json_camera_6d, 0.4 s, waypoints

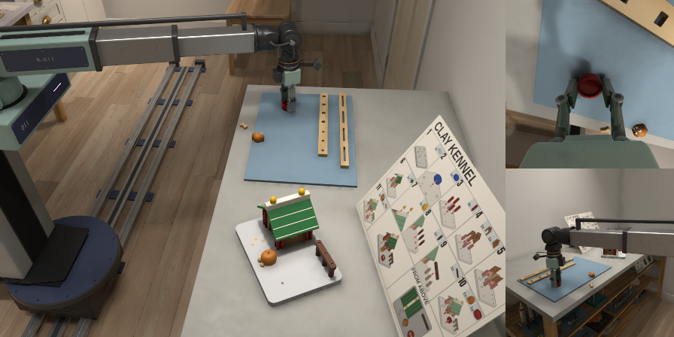R 113 -209 1448, 4 75 66, 32 62 -72, 41. Camera 826, -4 -75 -66
{"arm": {"position": [0.113, -0.209, 1.448], "rotation": [0.947, -0.238, 0.216, 0.320, 0.616, -0.720], "gripper": 0.041}}

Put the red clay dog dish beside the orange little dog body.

{"arm": {"position": [0.111, -0.227, 1.417], "rotation": [0.947, -0.238, 0.217, 0.319, 0.616, -0.720], "gripper": 0.035}}
